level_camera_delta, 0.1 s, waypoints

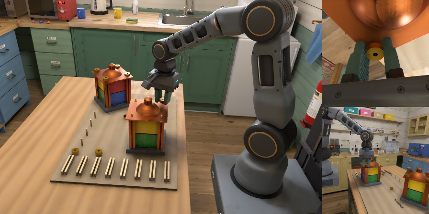R 31 471 839, 0 100 0, -91 0 42, 24. Base. Camera 649, 3 52 86, 100 -5 0

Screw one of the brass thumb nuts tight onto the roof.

R500500500500609500476 B500500500
